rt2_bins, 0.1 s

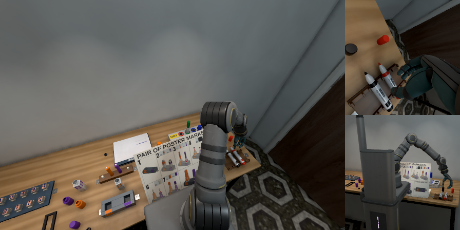R 275 -386 90, -29 27 -92, 7 -95 -30, 28, tips 12 19 104, 20 59 105, 5 60 105. Base. Camera 16 127 762, 67 -27 -69, -38 -93 0

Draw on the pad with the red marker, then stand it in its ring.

0 126 126 125 127 129 126 167 128 128 128 128 128 128 128 128 128 128 128 128
